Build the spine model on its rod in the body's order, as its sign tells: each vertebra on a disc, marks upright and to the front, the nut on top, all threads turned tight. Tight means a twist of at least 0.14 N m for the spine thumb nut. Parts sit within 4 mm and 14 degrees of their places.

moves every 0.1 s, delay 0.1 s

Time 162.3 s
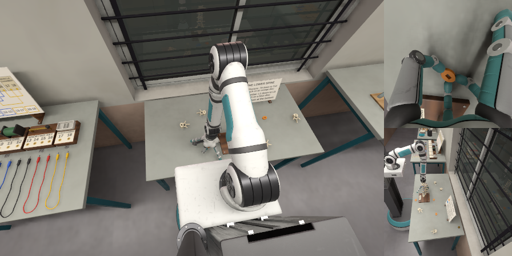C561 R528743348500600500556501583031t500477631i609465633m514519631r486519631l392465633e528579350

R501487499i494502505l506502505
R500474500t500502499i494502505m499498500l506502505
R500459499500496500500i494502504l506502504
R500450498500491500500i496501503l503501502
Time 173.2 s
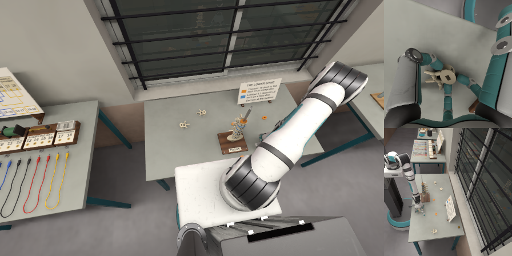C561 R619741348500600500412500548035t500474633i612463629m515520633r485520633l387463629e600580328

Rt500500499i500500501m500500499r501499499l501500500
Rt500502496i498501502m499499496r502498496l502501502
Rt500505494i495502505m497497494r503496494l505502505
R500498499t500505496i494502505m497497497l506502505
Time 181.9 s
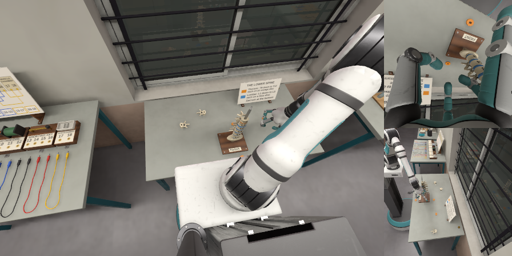C561 R605690354483598509418481554045t500470632i612464630m518525632r482525633l388464630e578542309

R497529486493527490500
R492526487494522492500i502499498
R491525487494521493500i503499497
R488533485495524496500
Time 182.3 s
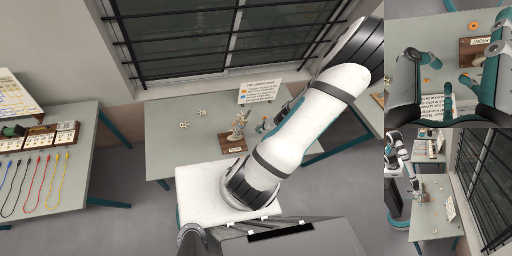C561 R603703348498600503442497582046t500469632i612464630m518525632r482525633l388464630e579546315

R486542484497526498500
R490540488498518500500
R495531495499508500500
R498517498
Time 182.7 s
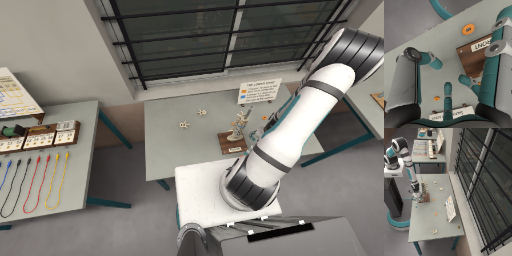C561 R599719343500600500466500594046t500469632i612464630m518525632r482525633l388464630e584558324

hold
hold
hold
hold
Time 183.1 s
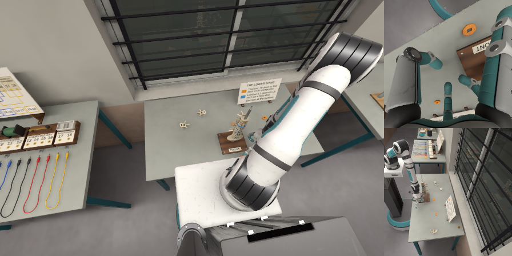C561 R599721343500600500466500594046t500469632i612464630m518525632r482525633l388464630e585559325

hold
hold
R499499499
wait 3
R502507501501500499500
R505515503503500497500
R506517504503500496500
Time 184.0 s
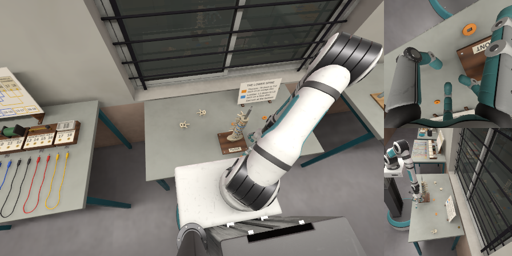C561 R599723344501600501466500594046t500469632i612464630m518525632r482525633l388464630e586562327

R505513503502500497500
R502507501
R500501500501500499500
hold
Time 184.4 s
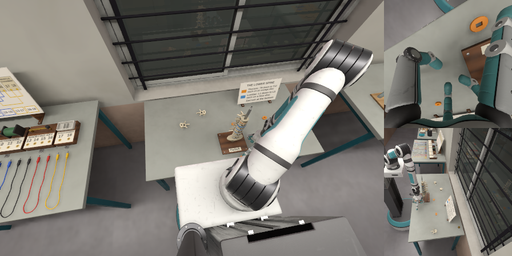C561 R601728345504600503466498594046t500469632i612464630m518525632r482525633l388464630e587565328

hold
hold
R502507501502500500500
R504515503504500499500
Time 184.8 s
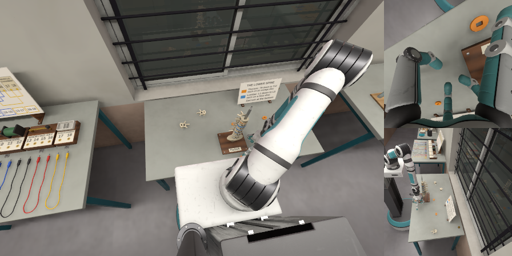C561 R601728345504600504466497594046t500469632i612464630m518525632r482525633l388464630e588566329

R505520503504500498500
R505519502503500497500
R503516500
R502511499
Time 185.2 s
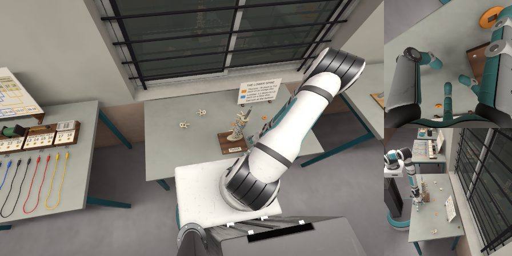C561 R603737346507599509466494594046t500469632i612464630m518525632r482525633l388464630e591574331

R507505497
R512501494i501500499
R516499493500500499500i501499498
R516499493
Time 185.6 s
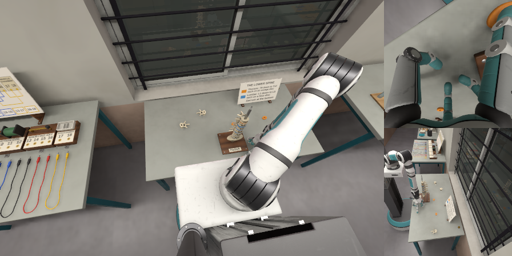C561 R607739345507599509466494594046t500469632i612464630m518525632r482525633l388464630e595576329

R515499494i502499498
R514499494i502499498
R509499496500500499500
Ri502499497
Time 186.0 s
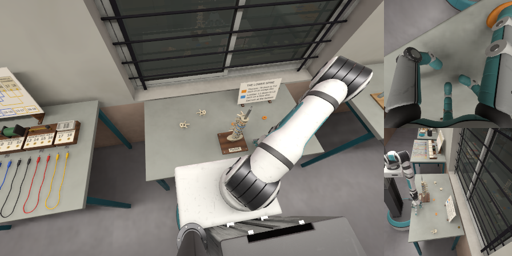C561 R614739343507599509466494594046t500469632i613463629m518525632r482525633l388464630e598576326

Ri499500500
Ri501499498
R499498499500499500500i499500500
R499487499500498500500i499500500
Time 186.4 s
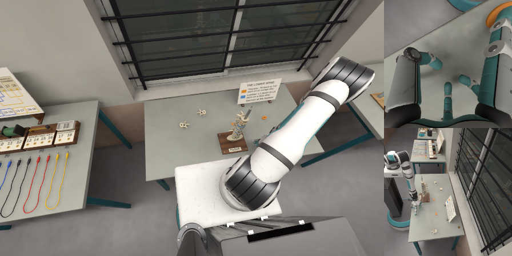C561 R614739343508599508466495594046t500469632i611464631m518525632r482525633l388464630e598575326

R498477498499496500500i499500500
R496480497499493500500i505499495
R496489496498491500500
R496494496498491501500
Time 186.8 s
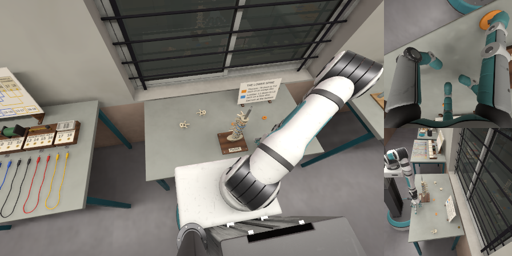C561 R613731342507599507458496591046t500469632i607465634m518525632r482525633l388464630e596569324

R496494497498491501500i505498495
R495494497498491501500
R495494497499491501500i502499498
R495494496498489502500
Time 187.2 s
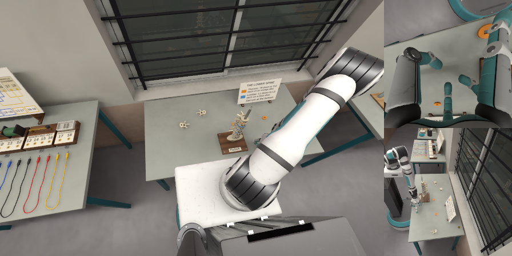C561 R611729341505600505446499584046t500469632i609464633m518525632r482525633l388464630e594566324

R490495492497480503500
R484497488496469503500
R478499483497464503500
R475501481498463502500
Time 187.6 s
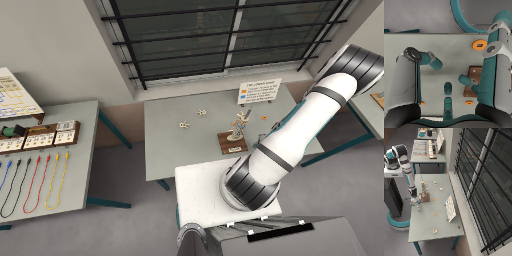C561 R606728337501600501419500559046t500469632i608465633m518525632r482525633l388464630e593564323

R472503479499465501500
R471505479500468500500
R475505481500475500500
R480504484500482500500
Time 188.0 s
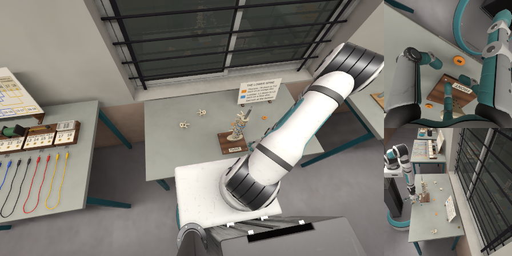C561 R594729328499600500401499513046t500469632i608465633m518525632r482525633l388464630e591565325

R488502490500490500500
hold
hold
hold
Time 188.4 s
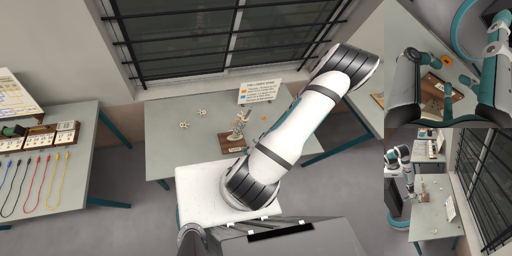C561 R590730325500600499400500500046t500469632i608465633m518525632r482525633l388464630e591566326

hold
R502508499501498500500
R503517499501497500500
R503522499
R503523499500498499500
